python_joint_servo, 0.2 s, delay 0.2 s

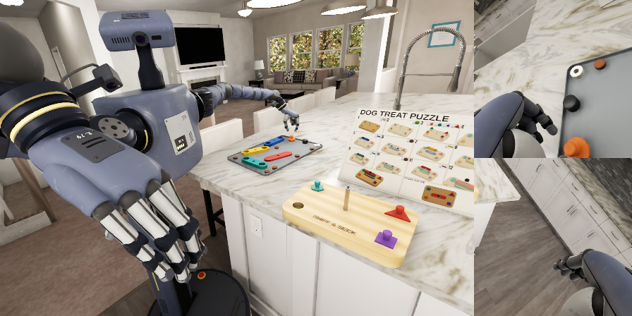R joints 45 124 -29 122 112 -58 14, 366 -439 1233, 0 0 -100, 100 0 0, 96, tips 15 -12 123, 21 106 124, 4 106 125, -13 107 122, -28 104 102. L joints 85 100 -101 63 127 -50 -52, 365 740 993, 0 0 -100, -100 0 0, 17, tips 15 -25 124, 15 -69 125, 7 -44 74, -10 -40 66, -21 -39 60. Torso joints 758. Base. Camera 540 -584 1409, -35 85 -40, 94 34 -9
right.servo_j([0.789, 2.168, -0.509, 2.137, 1.962, -1.012, 0.252])
right.gripper.move(0.096)
right.move_thumb(0.015, -0.012, 0.123)
right.move_index(0.021, 0.106, 0.124)
right.move_middle(0.004, 0.106, 0.125)
right.move_ring(-0.013, 0.107, 0.122)
right.move_little(-0.028, 0.104, 0.102)
left.servo_j([1.486, 1.738, -1.757, 1.095, 2.214, -0.869, -0.900])
left.gripper.move(0.017)
left.move_thumb(0.015, -0.025, 0.124)
left.move_index(0.015, -0.069, 0.125)
left.move_middle(0.007, -0.044, 0.074)
left.move_ring(-0.010, -0.040, 0.066)
left.move_little(-0.021, -0.039, 0.060)
torso.move(0.758)
base.move(0.000, 0.000, 0.000)

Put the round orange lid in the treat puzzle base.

left.servo_j([1.473, 1.719, -1.832, 1.083, 2.296, -0.807, -0.956])
left.move_thumb(0.016, -0.025, 0.124)
left.move_index(0.015, -0.068, 0.125)
left.move_middle(0.006, -0.044, 0.074)
left.move_little(-0.021, -0.039, 0.059)
